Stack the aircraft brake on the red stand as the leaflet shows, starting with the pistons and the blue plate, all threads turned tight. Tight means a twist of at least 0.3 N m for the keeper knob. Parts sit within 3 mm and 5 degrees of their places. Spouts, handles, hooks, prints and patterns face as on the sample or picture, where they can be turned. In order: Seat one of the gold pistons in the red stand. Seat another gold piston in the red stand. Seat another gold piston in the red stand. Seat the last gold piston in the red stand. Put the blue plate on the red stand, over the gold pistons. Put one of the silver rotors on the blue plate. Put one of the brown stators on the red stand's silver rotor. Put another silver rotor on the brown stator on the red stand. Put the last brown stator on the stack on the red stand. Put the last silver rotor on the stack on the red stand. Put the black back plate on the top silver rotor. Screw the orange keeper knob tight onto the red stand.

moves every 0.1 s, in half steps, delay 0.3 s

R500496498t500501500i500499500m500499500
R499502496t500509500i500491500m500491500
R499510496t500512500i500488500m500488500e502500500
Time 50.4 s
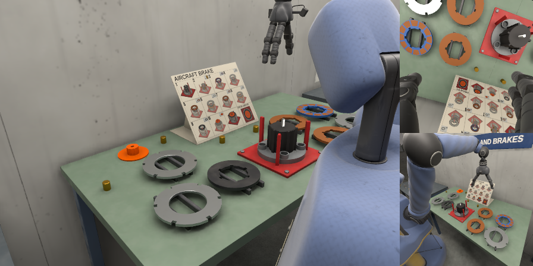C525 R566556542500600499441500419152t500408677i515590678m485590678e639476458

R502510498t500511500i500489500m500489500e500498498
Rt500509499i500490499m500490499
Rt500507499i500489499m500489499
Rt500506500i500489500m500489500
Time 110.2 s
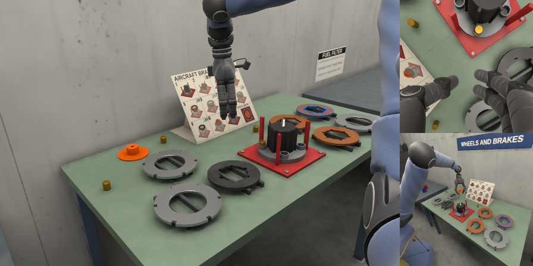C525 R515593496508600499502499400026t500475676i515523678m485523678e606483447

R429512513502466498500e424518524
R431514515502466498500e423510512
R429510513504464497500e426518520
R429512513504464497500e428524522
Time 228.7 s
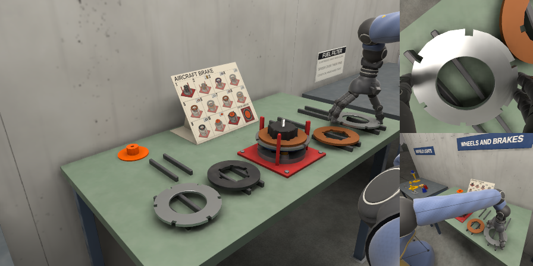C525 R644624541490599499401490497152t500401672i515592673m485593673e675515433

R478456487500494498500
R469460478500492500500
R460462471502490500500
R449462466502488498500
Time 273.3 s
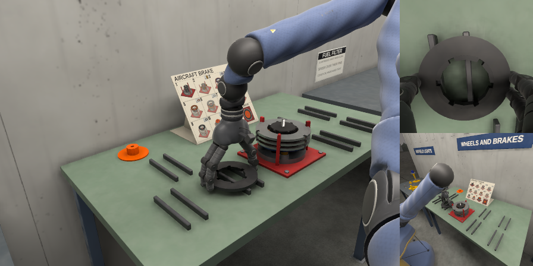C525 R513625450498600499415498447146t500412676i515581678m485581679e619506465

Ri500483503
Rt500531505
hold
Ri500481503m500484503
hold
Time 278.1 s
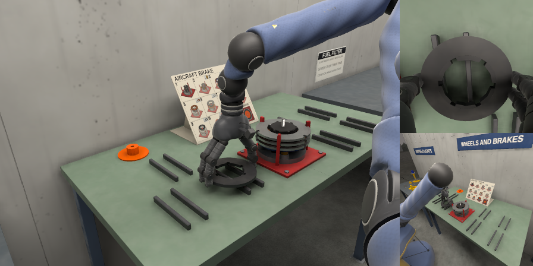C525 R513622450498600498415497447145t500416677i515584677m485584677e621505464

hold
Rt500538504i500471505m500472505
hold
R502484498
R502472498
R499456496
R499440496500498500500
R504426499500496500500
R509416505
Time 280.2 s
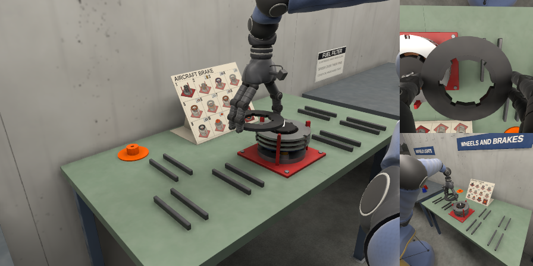C525 R537588469498600497419497441145t500416677i515584677m485584677e645493438

R549498538504496497500e513500488
R538510531e510506501
R527524523502498498500e508514511
R518536514e509520519
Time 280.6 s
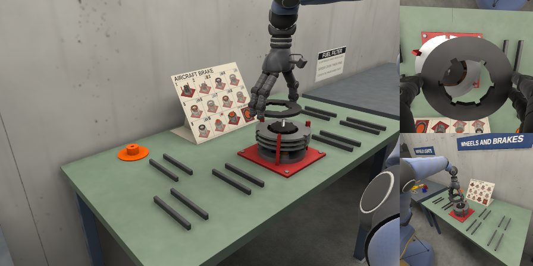C525 R552585482498600497421497439145t500417677i515584676m485584677e652492431

R511540507e507522521
R506534501502498500500e505520520
R502520498e502514514
R501502496e499506508
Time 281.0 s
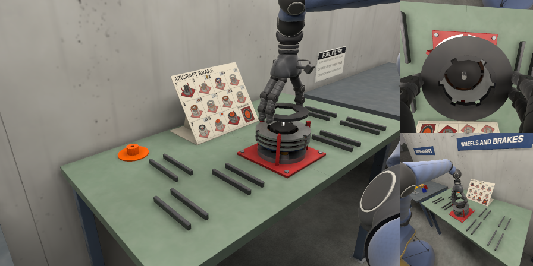C525 R559592488499600497422498437145t500417677i515584676m485584677e655495432

Re499502504
hold
hold
R502498498
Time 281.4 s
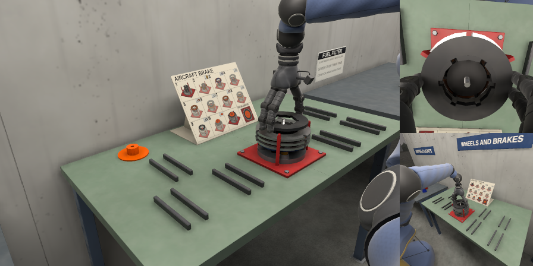C525 R559599488500600498423498436145t500417677i515584676m485584677e656498435

R502504498
R502506498
R500502498
R500496498t500540504i500473505m500474505
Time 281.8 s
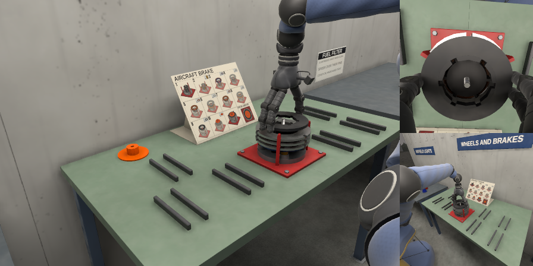C525 R560599488500600498423498436145t500417677i515584676m485584677e656498435

hold
hold
R502500498t500530504i500480504m500480504
Rt500510502i500493502m500493502
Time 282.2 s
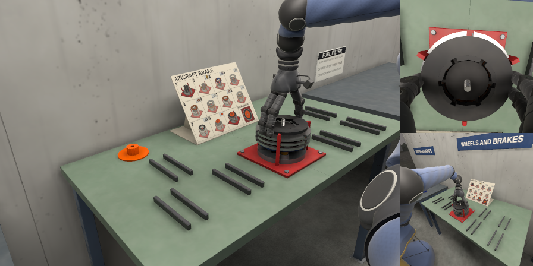C525 R560602488500600498423499436145t500417677i515584676m485584677e657500437

Rt500499500i500501500m500501500
Rt500498500i500502500m500502500
Rt500497500i500503500m500503500
R502498498t500496500i500504500m500504500
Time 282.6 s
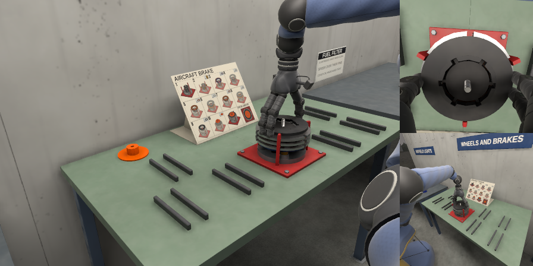C525 R560603488500600499423500436146t500417677i515585676m485585677e656499437

Rt500493500i500507500m500507500
R500496498t500492499i500504500m500504500
R500482498t500490498i500501501
R500466498t500495498
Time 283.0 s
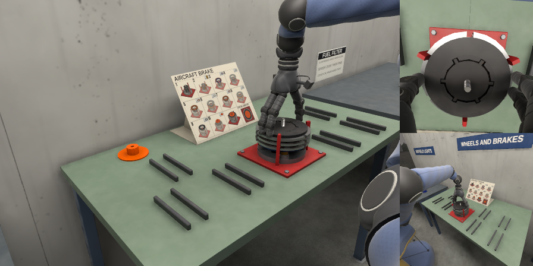C525 R560602488500600499423499436152t500414677i515589676m485589676e656500437

R501456496t500500499m500499501
R501458496t500503500
R500472498
hold
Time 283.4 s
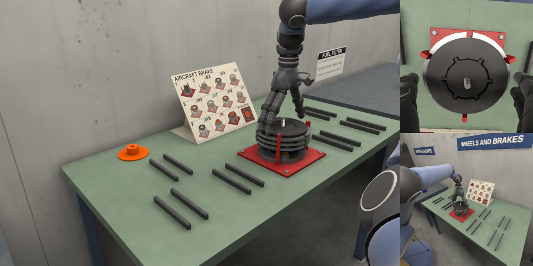C525 R560599488500600498423498436152t500403675i515593677m485593677e656498435

hold
hold
R489470495500496500500t500504501i500496501m500494500e481480490
R471446496500490500500t500512501i500488501m500486500e464466487
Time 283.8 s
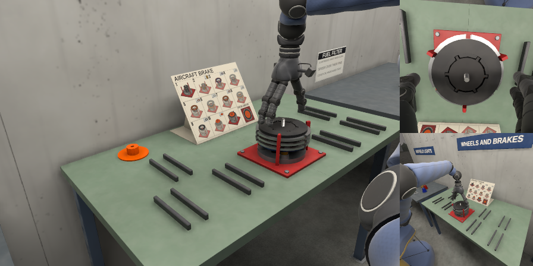C525 R560593488499600498423498436152t500406675i515593677m485593677e656496433

R438454492502482500500t500514501i500489501m500489500
R408482492500478500500t500512500i500488500m500488500
R394504492500478500500t500509500i500489500m500487500
R392514492500476500500t500506500i500488500m500487500
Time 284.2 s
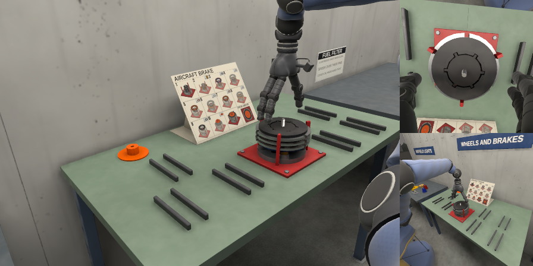C525 R557588488500600498425498434152t500411676i515588678m485586678e652492431

R394514490500476502500t500505500i500488500m500488500
R394514490500476502500t500505500i500488500m500487500
R394514492500476502500t500507500i500488500m500487500
R392514494500476502500t500508500i500488500m500487500e413508548
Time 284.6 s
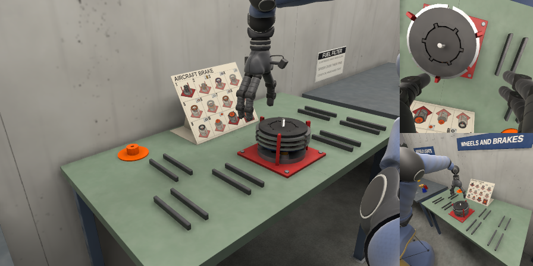C525 R535587487501600498437499422124t500425677i515573678m485570678e635488439

R393514498501476504500t500509500i500488500m500488500e416522555
R395516502501476504500t500509500i500488500m500488500e413516544
R396516504500478502500t500509500i500488500m500488500e407510530
R394512504502478502500t500510500i500488500m500489500e406524540
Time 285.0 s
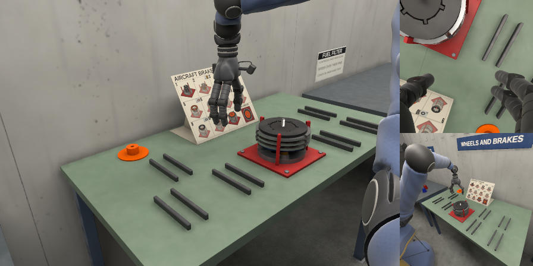C525 R512591486502600498452499412102t500432677i515558678m485555678e614486447

R394514510503476504500t500510500i500490500m500495500e406526537
R397516515501476504500t500510500i500495500m500496500e402518523
R397514515500476502500t500512500i500496500e401526527
R397512517500476502500t500512500e400528521
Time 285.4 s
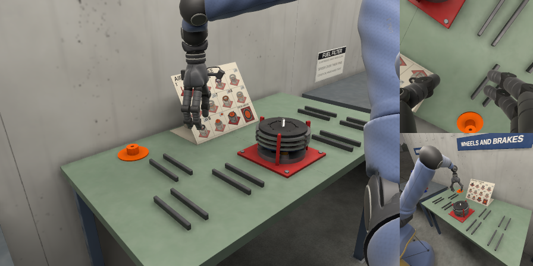C525 R489595487502600499468499405077t500443677i515544678m485541678e593488455

R396514522503476504500t500506499i500493499m500494499e399532517
R396514522503476504500t500502500i500499500m500499500e397536514
R398514521500478502500t500505499i500496499m500497499e395530502
R400516521502478502500t500502500i500502500m500502500e393534500
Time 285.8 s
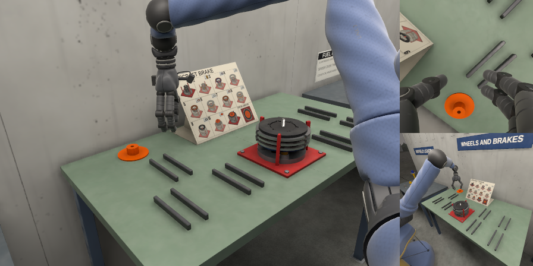C525 R469598491502600498484499401061t500455677i515539678m485538678e570492459

R410524520503478504500i500502500e408544508
R426532518503480504500e422542506
R451536512502484502500m500502501e446536507
R474532505502488502500e472534518
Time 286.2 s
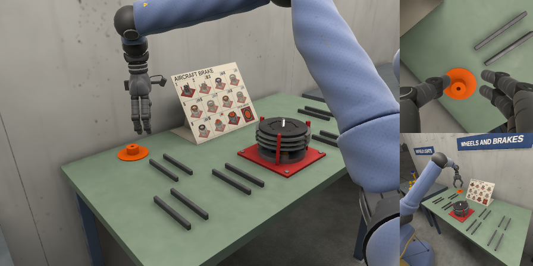C525 R443603497502600499503499400050t500462676i515535678m485535677e547498459

R492518501
R500504500
hold
hold
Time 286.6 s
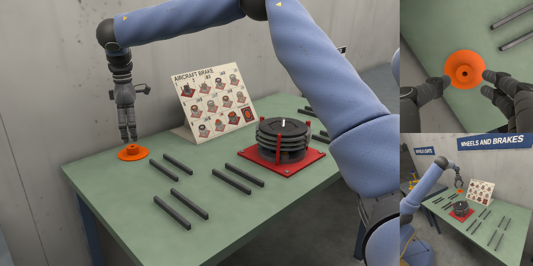C525 R432610500502600499515499401053t500461676i515537678m485537678e535505461

hold
hold
R502496500
hold
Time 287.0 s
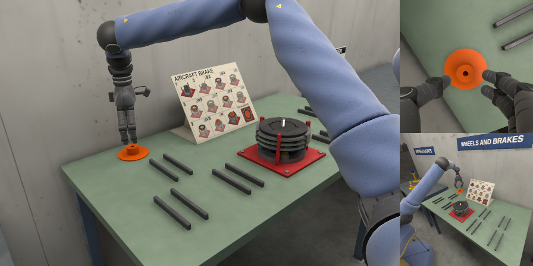C525 R431612500501600500517499401053t500461676i515537678m485538678e535506461

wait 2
R502518500
R502540502
R502548502
R502540500
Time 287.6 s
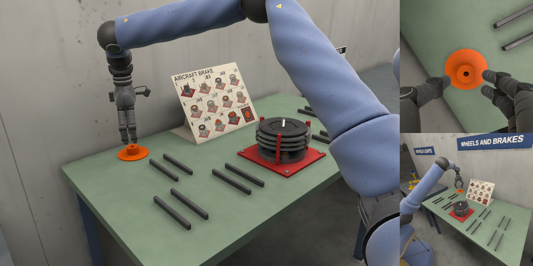C525 R431612500501600500516499401053t500461676i515537678m485538678e535506461

R500528498
R500516498
R501508496
hold
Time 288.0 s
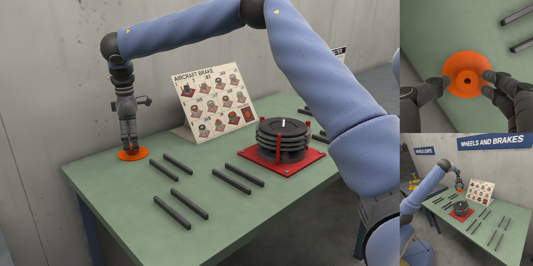C525 R432622501501600499516499401053t500461676i515537678m485538678e535510465

R502496498
hold
Rt500503500i500496500m500495500
Rt500511500i500489500m500488500
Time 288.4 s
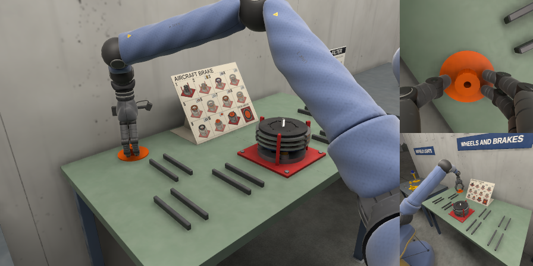C525 R431624501501600500516499401053t500461676i515537678m485538678e535511466

Ri500489501m500488500
Rt500511500i500489500m500488500
Rt500502500i500498500m500497500
Rt500508497i500495497m500493497
Rt500516494i500490496m500488495
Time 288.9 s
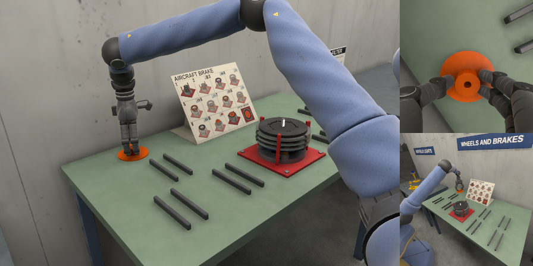C525 R431624501501600500516499401037t500469676i515529678m485529678e535511466

Rt500519493i500487496m500485495
R502492498t500519493i500486496m500484495
R504472497500498500500t500516495i500488497m500486496
R510450497500494500500t500514495i500490497m500487496
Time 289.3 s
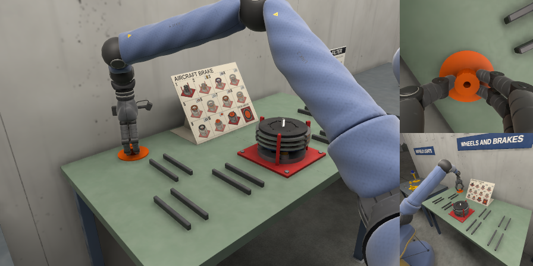C525 R431624501501600500516499401031t500472676i515525677m485526678e535511466

R535436493500488500500
R567434491500482500500e563470502
R592444492500478500500
R604460490500476500500t500517494i500488496m500485495
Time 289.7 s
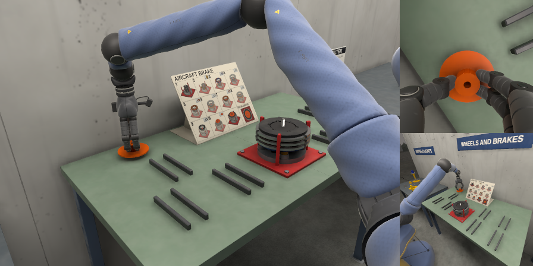C525 R432620501501600499519499402030t500473676i515525677m485526678e536509464

R608468490500474498500t500519493i500486496m500483495
R610470490500476498500t500521492i500484495m500482494
R609470488500476498500
R612470489500476498500i500485495
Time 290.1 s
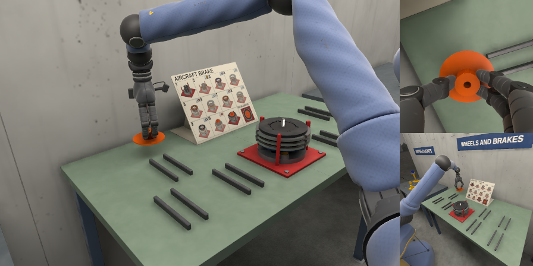C525 R450609499500600500534500406030t500473676i515525677m485526678e556501465

R610470490500476498500e597498501
R610470490500476498500e597502499
R610470490499476496500e594502494
R611468487499476496500e595502488
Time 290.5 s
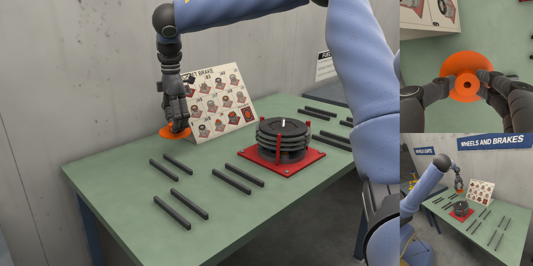C525 R473603497500600500551500414030t500473676i515525677m485526678e580498465

R607470488500476498500e593502484
R605470488500476498500e586486466
R606470490499478496500e576454432
R608470490501478496500e571442414
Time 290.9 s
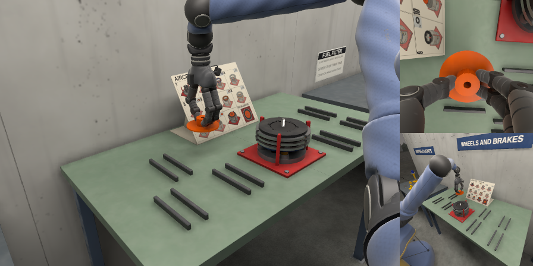C525 R497597494500600500565500424030t500473676i515525677m485526678e603498463

R609468488502476498500e579464427
R612470489500476498500e583488443
R612472489500476498500
R608472490500476498500
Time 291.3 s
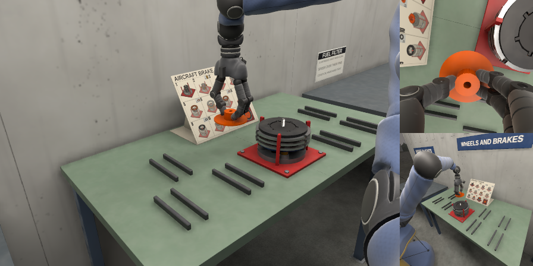C525 R520591492500600500578500437030t500473676i515525677m485526678e622491450

R601478489500478498500
R593490490500480498500
R567510491500482498500
R540526495502488498500
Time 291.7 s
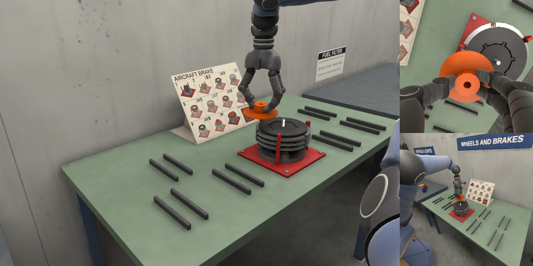C525 R544586490500600500588500452030t500473676i515525677m485526678e642490436

R516522498502494498500
R504508497500498498500t500517495i500489497m500485496
R498496498t500514495i500491497m500487496
hold
